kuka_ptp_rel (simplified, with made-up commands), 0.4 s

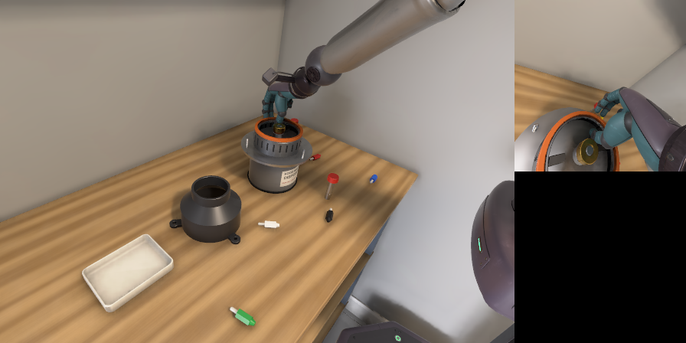R joints -29 43 -41 99 9 5 31, 648 -72 154, 17 -6 -98, 82 -54 17, 31, tips 16 22 124, 24 68 125, 6 68 125, -10 41 64, -21 39 60. Torso joints 709. Base. Camera 307 546 483, 42 -70 -58, -82 -56 8

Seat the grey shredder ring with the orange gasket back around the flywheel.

PTP_REL {A1 -1.32, A2 -3.25, A3 -1.89, A4 -0.48, A5 -0.88, A6 3.51, A7 -0.76}
GRIP(40.0)
SET_thumb({thumb_x -0.3, thumb_y 3.5, thumb_z -0.2})
SET_ring({ring_x 0.0, ring_y -1.1, ring_z 0.6})
